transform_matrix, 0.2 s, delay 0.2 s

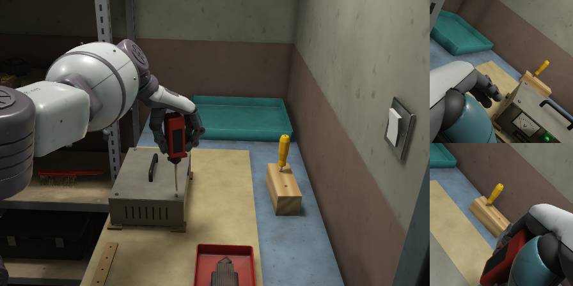R 523 -367 1064, 2 -2 -100, 98 -18 3, 36, tips 20 27 153, 34 83 155, 9 84 154. L 417 42 931, 9 -92 -39, -100 -9 0, 105, tips 22 5 153, 30 -121 155, 6 -121 154. Base. Camera 77 -1203 1549, 50 74 -45, 84 -54 3
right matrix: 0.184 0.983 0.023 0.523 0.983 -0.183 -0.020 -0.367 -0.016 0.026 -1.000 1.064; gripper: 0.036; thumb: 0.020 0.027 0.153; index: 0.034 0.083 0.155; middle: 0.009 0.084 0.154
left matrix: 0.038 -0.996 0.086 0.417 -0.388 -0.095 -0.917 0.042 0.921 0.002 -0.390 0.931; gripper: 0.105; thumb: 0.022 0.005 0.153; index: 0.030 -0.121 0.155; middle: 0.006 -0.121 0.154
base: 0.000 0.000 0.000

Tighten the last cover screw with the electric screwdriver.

right matrix: 0.131 0.991 0.019 0.521 0.991 -0.131 -0.010 -0.369 -0.008 0.020 -1.000 1.058; gripper: 0.021; thumb: 0.023 0.062 0.143; index: 0.032 0.067 0.150; middle: 0.008 0.066 0.148
left matrix: 0.038 -0.996 0.087 0.416 -0.389 -0.095 -0.917 0.042 0.921 0.001 -0.390 0.931; thumb: 0.021 0.005 0.153
